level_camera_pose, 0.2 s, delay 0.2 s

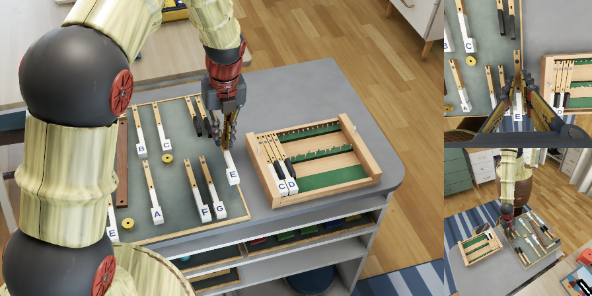R 8 934 862, 0 100 1, 96 0 26, 12. Base. Camera 1754, 0 75 66, 100 -1 0
R502734465500600501596500526012 B500500500

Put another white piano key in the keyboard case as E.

R527727467499600500596501526000
